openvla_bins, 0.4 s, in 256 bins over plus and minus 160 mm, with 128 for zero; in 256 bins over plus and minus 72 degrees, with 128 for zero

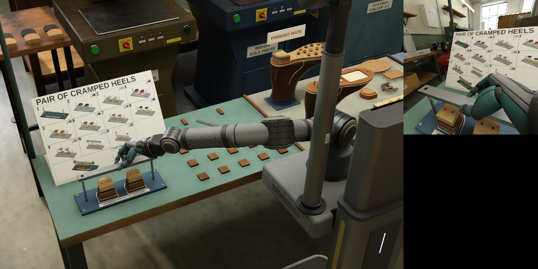R -263 95 1606, -65 74 15, -44 -53 72, 9, tips 13 24 104, 13 54 105, 5 37 53. Base. Camera 1133, -2 -81 -59

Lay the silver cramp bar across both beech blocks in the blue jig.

128 133 131 128 129 128 0 128 128 128 128 128 128 128 128 128 128 128 128
